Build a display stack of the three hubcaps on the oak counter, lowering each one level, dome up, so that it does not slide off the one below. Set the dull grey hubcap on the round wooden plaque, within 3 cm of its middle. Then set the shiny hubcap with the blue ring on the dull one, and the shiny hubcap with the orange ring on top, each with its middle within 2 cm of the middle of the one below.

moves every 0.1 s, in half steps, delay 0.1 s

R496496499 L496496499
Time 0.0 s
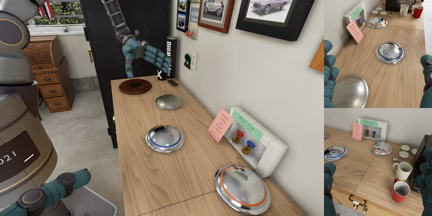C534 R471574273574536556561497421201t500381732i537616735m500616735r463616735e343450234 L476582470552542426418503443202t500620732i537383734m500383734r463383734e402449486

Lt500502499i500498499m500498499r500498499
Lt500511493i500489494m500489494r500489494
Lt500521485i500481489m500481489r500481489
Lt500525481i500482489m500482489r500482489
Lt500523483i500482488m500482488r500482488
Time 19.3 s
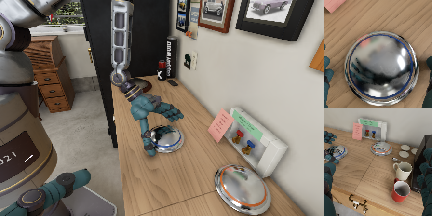C534 R471574273574536556561497421201t500381732i537616735m500616735r463616735e343450234 L499641405560577477453510412202t500630725i537372728m500373728r463373728e448465448

L498502499t500487507i500512507m500512507r500511507
Lt500489504i500512504m500510504r500511504
Lt500491503i500511502m500510502r500511502
Li500511501m500512501r500511501
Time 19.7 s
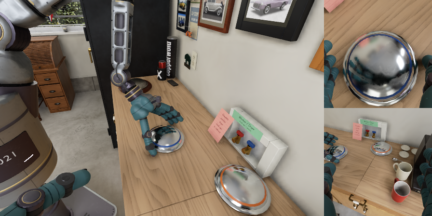C534 R471574273574536556561497421201t500381732i537616735m500616735r463616735e343450234 L499642405559577476453509412202t500620731i537388734m500387735r463386734e448466449

Li500512500m500512500r500514501
Lt500492501i500512500m500511500r500514501
Lt500489501i500511500m500498500r500514501
Li500504500m500495500r500513501
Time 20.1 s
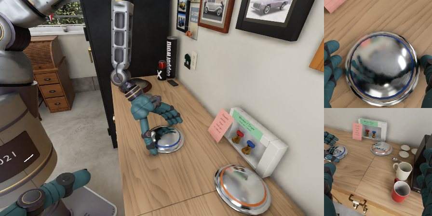C534 R471574273574536556561497421201t500381732i537616735m500616735r463616735e343450234 L499641405559577477453510412192t500617731i537403735m500397735r463396734e448465449

Lt500500501i500504500r500508501
Lt500493503i500501500m500505501r500505502
Lt500483506i500506501m500511502r500510503
Lt500472507i500511502m500516503r500514504
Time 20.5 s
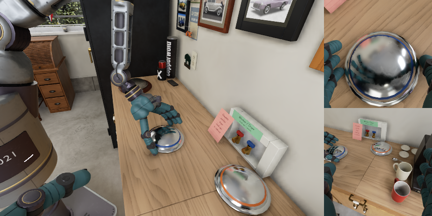C534 R471574273574536556561497421201t500381732i537616735m500616735r463616735e343450234 L499641405559577477453510412191t500615731i537406735m500396735r463397734e448465449

L497498501t500470507i500511502m500515503r500517504
L499490502t500470506i500509501m500517502r500521503
L499474502t500472505i500506500m500519502
L498452499i500503500m500520503r500523503
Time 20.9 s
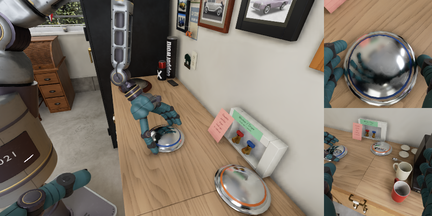C534 R472574273574536556561497421201t500381732i537616735m500616735r463616735e343450234 L499640405559577477453510412188t500610733i537418737m500394734r463395733e447463448

L496436499t500475505
L496424499e460432475
L498436499e465444477
L499466497e483476488
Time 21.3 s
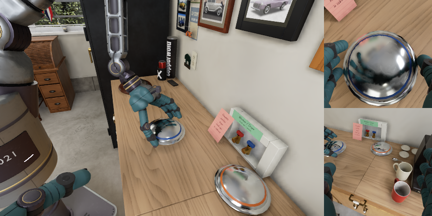C534 R471573273574536556561497421201t500381732i537616735m500616735r463616735e343450234 L499626405560577477453510412188t500611732i537419737m500394734r463395733e438450445

Le499500496
hold
hold
hold
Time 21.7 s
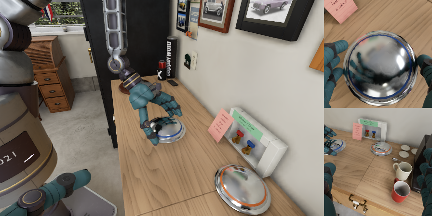C534 R472574273574536556561497421201t500381732i537616735m500616735r463616735e343450234 L499626405560577477453510412188t500611732i537419737m500394734r463395733e438449445

hold
L496492501
hold
Lt500475505m500522504
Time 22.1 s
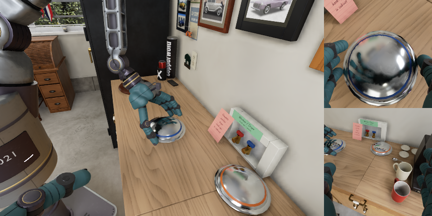C534 R471574273574536556561497421201t500381732i537616735m500616735r463616735e343450234 L499625405560577477453510412188t500611732i537419737m500394734r463395733e437449445

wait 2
L488494525500498500500
L477490554500494500500
L466488575498492499500
L462488587500490500500
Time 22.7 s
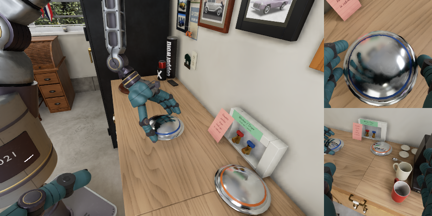C534 R472574273574536556561497421201t500381732i537616735m500616735r463616735e343450234 L496625412560577479455510411188t500611732i537419737m500394734r463395733e434448450

L462488595501486498500e469494545
L461488597500486500500
L460488599500484500500
L460486599500484500500
